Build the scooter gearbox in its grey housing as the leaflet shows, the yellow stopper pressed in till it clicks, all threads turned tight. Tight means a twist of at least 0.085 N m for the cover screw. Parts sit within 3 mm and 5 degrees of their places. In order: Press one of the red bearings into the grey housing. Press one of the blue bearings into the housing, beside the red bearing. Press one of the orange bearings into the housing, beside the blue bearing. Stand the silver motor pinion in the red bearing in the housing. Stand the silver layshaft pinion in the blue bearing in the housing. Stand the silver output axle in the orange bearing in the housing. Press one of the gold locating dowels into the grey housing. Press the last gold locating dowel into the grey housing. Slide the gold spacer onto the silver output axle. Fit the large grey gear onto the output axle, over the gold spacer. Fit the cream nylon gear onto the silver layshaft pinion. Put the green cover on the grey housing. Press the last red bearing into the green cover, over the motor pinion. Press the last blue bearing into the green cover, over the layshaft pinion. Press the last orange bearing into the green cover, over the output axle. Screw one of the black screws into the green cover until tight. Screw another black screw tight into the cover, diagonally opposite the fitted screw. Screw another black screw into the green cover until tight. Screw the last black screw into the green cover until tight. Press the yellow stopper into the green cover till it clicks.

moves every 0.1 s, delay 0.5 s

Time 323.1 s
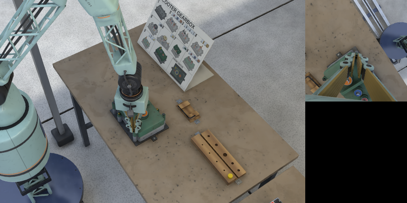C553 R479858487501600500403501525007e444661489

R500501500501540500500
R500501500499540500500
R500501500500540500500
R500501500500540500500
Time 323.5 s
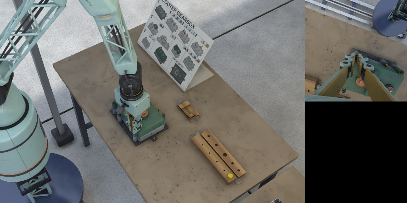C553 R479858487501600499435502576007e444661490

R500501500500541500500
R500501500500541500500
R500501500501541500500
R500501500501542500500
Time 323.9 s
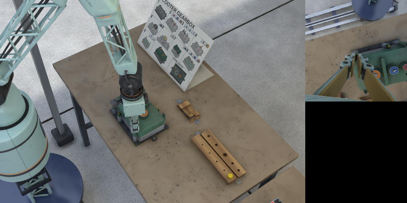C553 R479858487501600499489501599007e444661489

R500501500499542500500
R500501501499541500500
R500501501500541500500
R500501501501541500500
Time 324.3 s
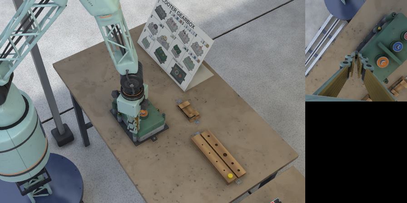C553 R479858487500600499547501588007e444661489

R500501501500542500500
R500501501500543500500
R500501501501543500500
R500501501501543500500
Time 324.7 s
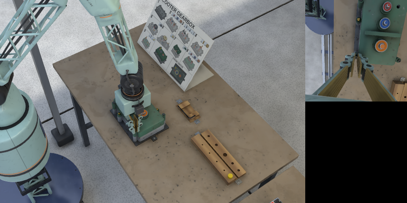C553 R479858487500600498590501544007e444661490

R500501501499543500500
R500501501499543500500
R501501501501543500500
R501501501501542500500
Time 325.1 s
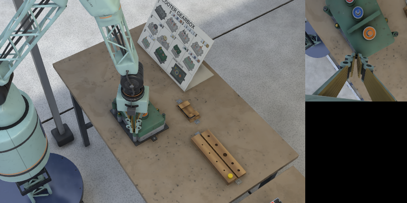C553 R479858487499600499598501482007e444661489

R501501501500541500500
R501501501499529499500
R501501501501512499500
hold
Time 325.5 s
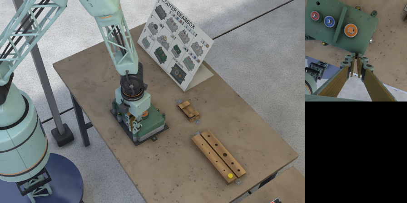C553 R479858487499600499568500427007e444661489

hold
R501501501500499500510
hold
hold
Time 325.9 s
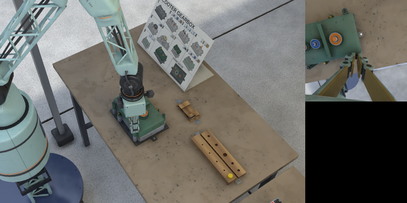C553 R479858487500600500519500402007e444661489

R500500500
R500499500500495500500
R500500500500479500500
R500500500500465500500
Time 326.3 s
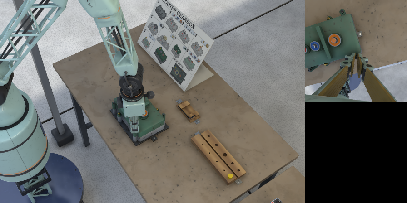C553 R479858487499600501516501401010e444661488

R500500500500459500500
R500500500500457500500
R500500500500457500500
R500500500500457500500
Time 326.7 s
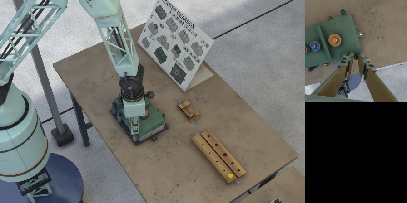C553 R479858487499600501519501402018e444661488

R500500500500457500500
R500500500500457500500
R500500500500457500500
R500500500500457500500
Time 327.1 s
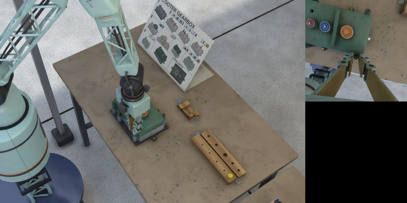C553 R479858487499600500569501428018e445661489

R500500499500458500500
R500500499500459500500
R500500500500459500500
R500500500500458500500
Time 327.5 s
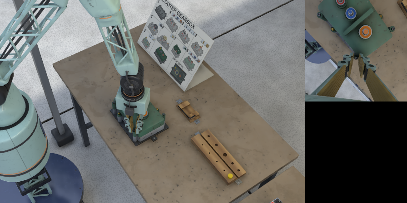C553 R479858487499600500599501484018e445661489

R500500500500458500500
R500500500500459500500
R500500500500459500500
R500500500500459500500
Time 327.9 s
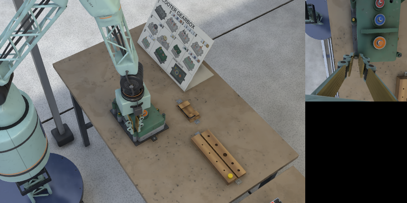C553 R479858487500600499589501545018e444661489

R500500500500459500500
R500500500500460500500
R500500500500461500500
R500500500500461500500
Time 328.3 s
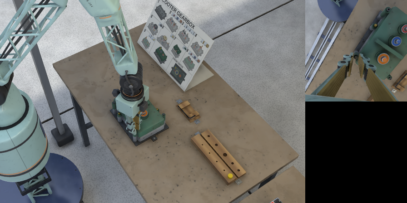C553 R479858487500600499546501589018e444661489

R500500500500460500500
R500500500500460500500
R500500500500460500500
R500500500500460500500
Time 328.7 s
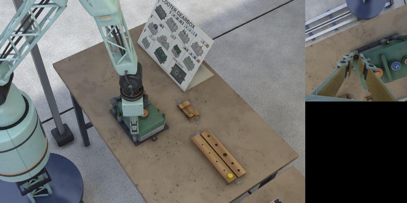C553 R479858487501600499486501599018e444661489

R499500500500461500500
R500500500500461500500
R500500500500460500500
R500500500500460500500
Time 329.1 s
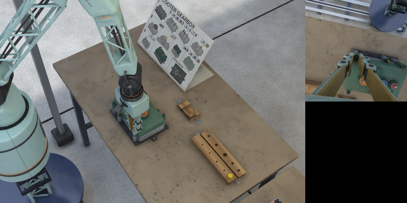C553 R479858487501600500433501575018e444661489

R500500500500460500500
R500500500500460500500
R500500500500460500500
R500500500500464500500
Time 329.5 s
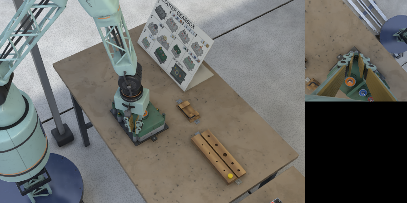C553 R479858487501600500403501525018e444661489

R500500500500479500500
R500500500500493500500
hold
R500500500500500500482
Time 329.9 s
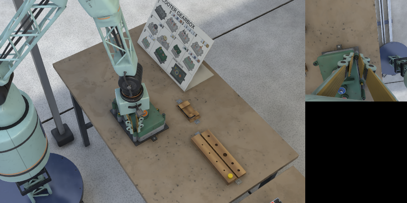C553 R479858487501600501406501466018e444661488

hold
hold
hold
hold
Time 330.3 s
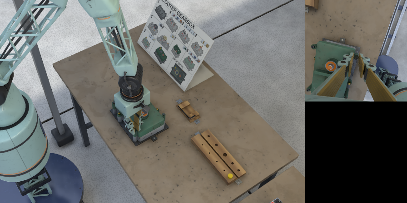C553 R479858487500600501423501436018e444661488

hold
R501500500500504500500
R501500500500519500500
R501500500500533500500
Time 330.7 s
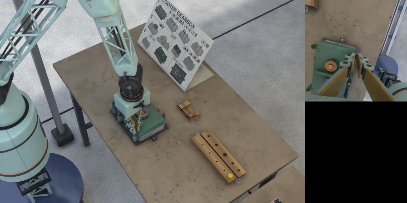C553 R479858487500600501423501436008e444661488

R500500500500539500500
R500500500500540500500
R500500500500540500500
R501500500500540500500
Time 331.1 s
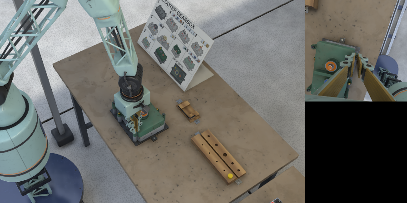C553 R479858487500600501422501438007e444661488

R500501500500540500500
R500501500500540500500
R500501500500540500500
R500501500500540500500
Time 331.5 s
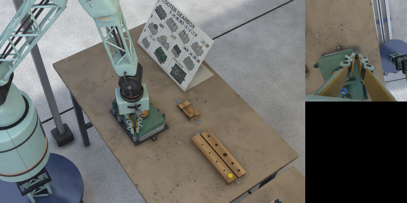C553 R479858487500600501401501486007e444661488

R500501500500539500500
R500501500500540500500
R500501500500540500500
R500501500500540500500
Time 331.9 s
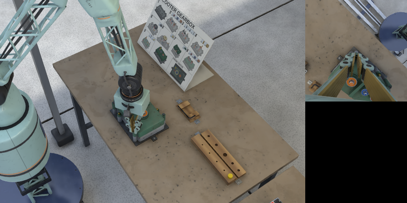C553 R479858487501600500410501544007e444661489

R500501500500540500500
R500501500500540500500
R500501500500540500500
R500501500501541500500
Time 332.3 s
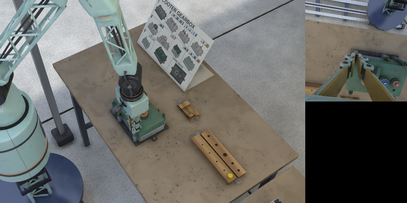C553 R479858487501600500451501587007e444661489

R500501500500542500500
R500501500500542500500
R500501500500541500500
R500501500501541500500
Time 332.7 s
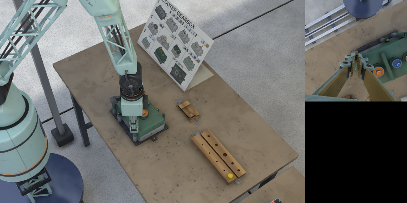C553 R479858487500600499508501600007e444661490

R500501500500542500500
R500501500499542500500
R500501500500542500500
R500501501502543500500
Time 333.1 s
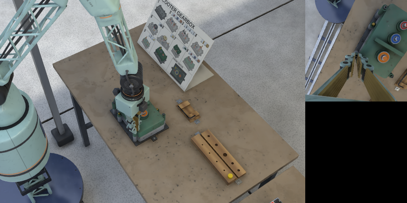C553 R479858487500600498564501577007e444661490

R500501500500544500500
R500501500498543500500
R500501500499542500500
R500501501502543500500
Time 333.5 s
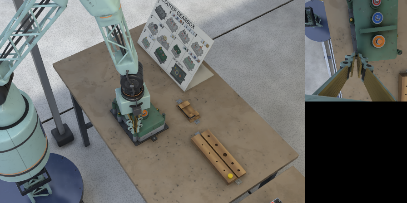C553 R479858487499600499595501533007e445661490

R500501501501544500500
R500501500498543500500
R500501500499542500500
R500501501502539500500
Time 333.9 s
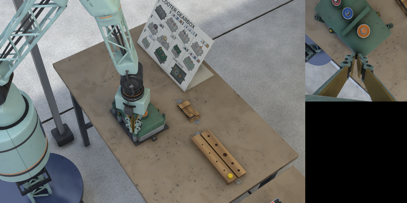C553 R479858487500600498593500462008e444661490

R500501500502525500500
R500501500498509500500
hold
hold
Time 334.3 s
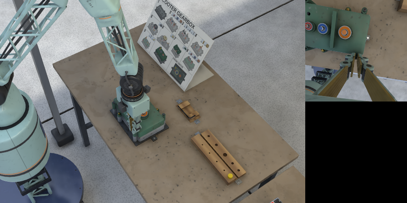C553 R479858487499600500558500418007e444661489

R500501501503500500510
hold
hold
hold
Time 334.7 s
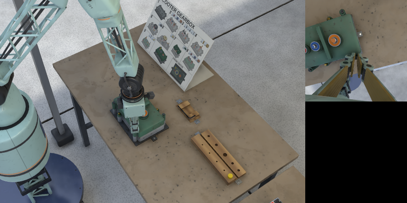C553 R479858487499600499516500401008e444661489

R500500500499497500500
R500500500500482500500
R500500500500467500500
R500500500500459500500
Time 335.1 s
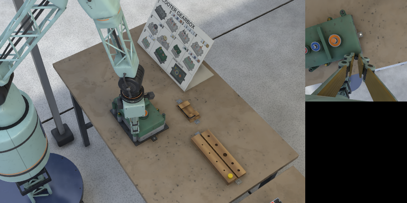C553 R479859488500600502516502401018e445661487

R500500500500457500500
R500500500500457500500
R500500500500458500500
R500500500500457500500
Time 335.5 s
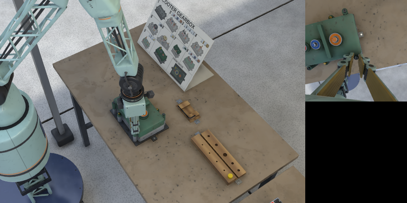C553 R479859487500600501527501404018e445661488

R500500499500457500500
R500500500500457500500
R500500500500457500500
R500500500500458500500
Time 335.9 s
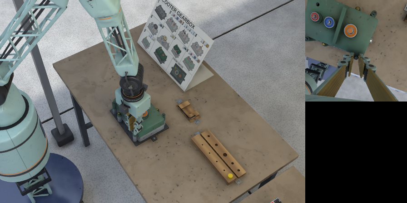C553 R479859487499600500578501438018e445661489

R500500500500459500500
R500500500500459500500
R500500500500459500500
R500500500500458500500
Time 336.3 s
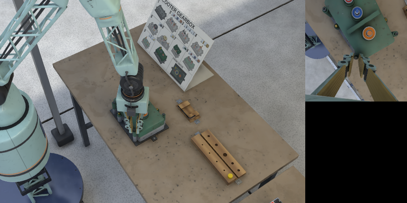C553 R479859487499600500600501497018e445661489

R500500500500458500500
R500500500500459500500
R500500500500459500500
R500500500500460500500
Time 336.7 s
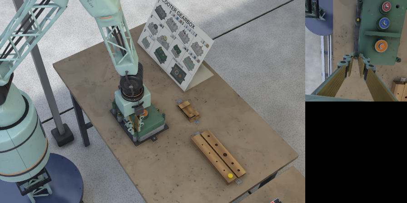C553 R479859487500600499583501556018e445661489

R500500500500460500500
R500500500500460500500
R500500500500460500500
R500500500500460500500
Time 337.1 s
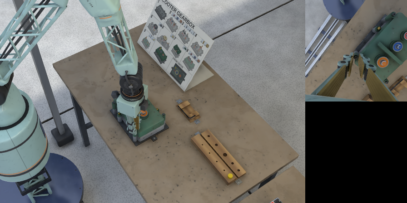C553 R479859487500600499535501594018e445661489

R500500500500460500500
R500500500500461500500
R500500499500461500500
R500500499500460500500
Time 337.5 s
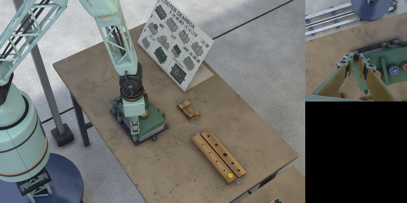C553 R479859487500600499475501597018e444661489

R500500500500460500500
R500500501500460500500
R500500500500460500500
R500500500500460500500
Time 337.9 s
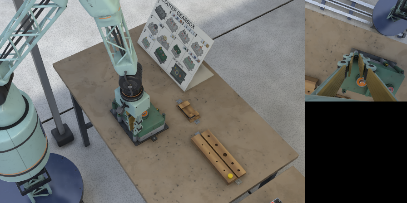C553 R479859488501600500425501566018e444661489

R500501500500461500500
R500501500500461500500
R500500500500462500500
R500499500500475500500
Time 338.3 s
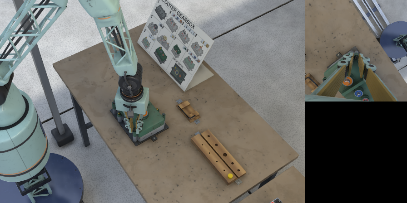C553 R479859487501600500401501512018e444661489

R500500500500490500500
hold
R500500500500501500482
hold
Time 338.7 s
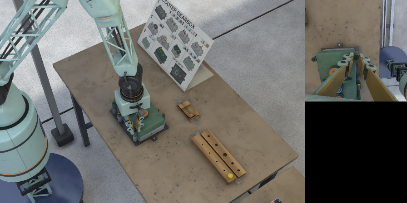C553 R479859487501600500411501455018e445661488

hold
hold
hold
hold
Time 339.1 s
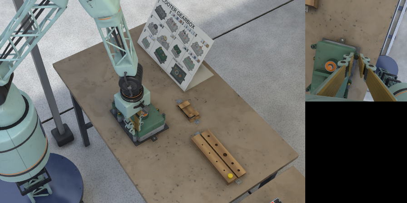C553 R479859487500600500424501435018e445661488

R501500500500502500500
R501500500500515500500
R501500500500530500500
R500500500500538499500
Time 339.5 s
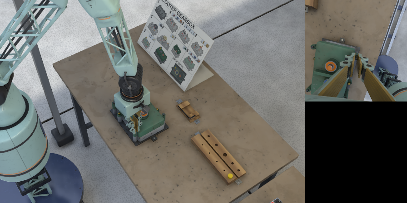C553 R479859487500600500423500436008e444661488

R500500500500540499500
R501500500500540500500
R501501500501540501500
R501501500500540500500
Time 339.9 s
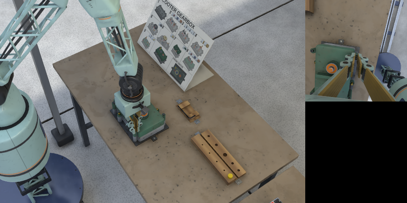C553 R479859487500600500414500449007e445661488

R500501500500540499500
R500501500499541500500
R500501500501541500500
R500501500501540500500
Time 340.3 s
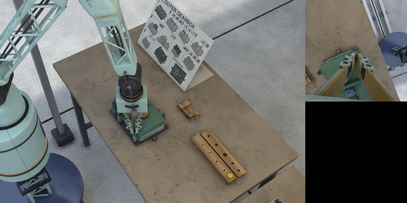C553 R479859487500600500400500505007e444661489

R500501500499540500500
R500501500499540500500
R500501500501539500500
R500501500502540499500
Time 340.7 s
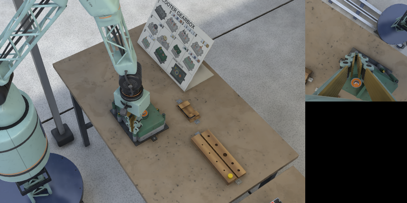C553 R479859487501600499420501560007e444661489

R500501500499541500500
R500501500498541500500
R500501500501540500500
R500501500503541500500
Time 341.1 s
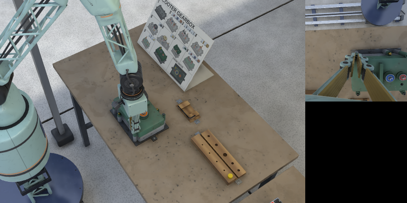C553 R479859487500600498461502592007e444661490

R500502500499542500500
R500502500497541500500
R500502501500541500500
R500502501503543500500
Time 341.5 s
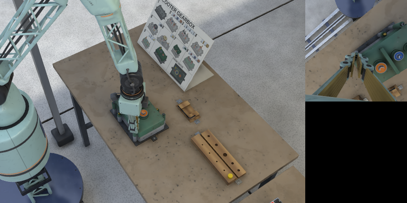C553 R479859487500600497520503598008e444661490

R500502500501542500500
R500502499498542500500
R500502500499542500500
R500502501502542500500
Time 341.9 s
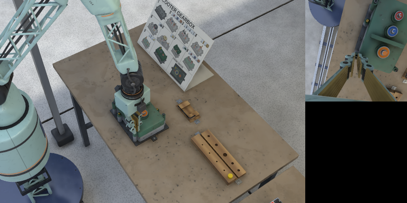C553 R479859487500600497578502563008e445661491

R500502500500543500500
R500502500498543500500
R500502500499543500500
R500502501502543499500
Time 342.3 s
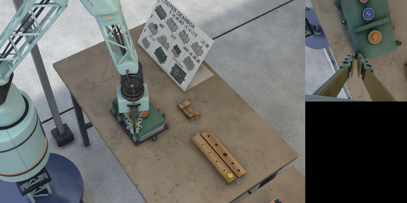C553 R479859487499600498600501505008e445661490

R500502500501543500500
R500502500498542501500
R500502500499540501500
R500502501502527499500
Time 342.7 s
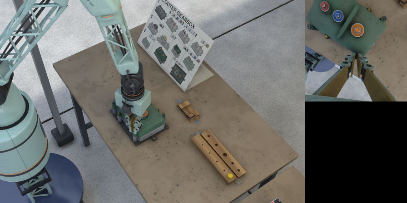C553 R479859487499600498583499444008e445661490

hold
R500502500497502500500
hold
hold
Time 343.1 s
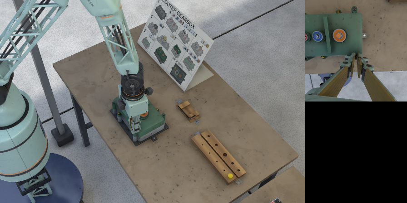C553 R479859487499600499540499408008e445661489

R500502500502500500510
R500502500
hold
hold
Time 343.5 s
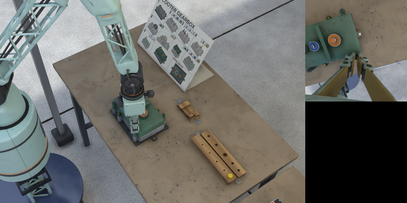C553 R479859487500600497518498402008e445661490

hold
hold
hold
hold
